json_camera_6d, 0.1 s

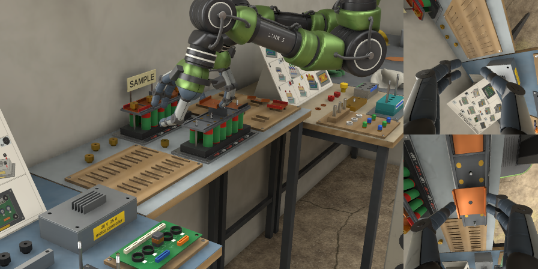R 31 -96 1555, -2 93 37, 83 22 -51, 51, tips 0 -34 145, 12 34 147, -12 34 147. L -81 -49 1218, -52 56 65, 20 82 -54, 34, tips 0 26 146, 12 -25 147, -12 -25 147. Base. Camera 1463, 2 -93 -37
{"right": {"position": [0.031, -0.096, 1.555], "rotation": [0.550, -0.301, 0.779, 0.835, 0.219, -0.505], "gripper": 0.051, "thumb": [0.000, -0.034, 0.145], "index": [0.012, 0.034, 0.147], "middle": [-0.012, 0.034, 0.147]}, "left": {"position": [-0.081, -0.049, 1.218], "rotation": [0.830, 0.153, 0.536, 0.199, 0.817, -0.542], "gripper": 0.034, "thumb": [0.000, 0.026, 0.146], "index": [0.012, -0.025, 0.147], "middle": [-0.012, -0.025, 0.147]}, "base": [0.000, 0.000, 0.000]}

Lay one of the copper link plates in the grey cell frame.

{"right": {"position": [0.027, -0.087, 1.543], "rotation": [0.550, -0.296, 0.781, 0.835, 0.217, -0.506], "gripper": 0.037, "thumb": [0.000, -0.024, 0.144], "index": [0.012, 0.025, 0.145], "middle": [-0.012, 0.025, 0.146]}, "left": {"position": [-0.081, -0.050, 1.218], "rotation": [0.830, 0.154, 0.536, 0.198, 0.816, -0.542], "gripper": 0.034, "thumb": [0.000, 0.026, 0.146], "index": [0.012, -0.025, 0.147], "middle": [-0.012, -0.025, 0.147]}, "base": [0.000, 0.000, 0.000]}
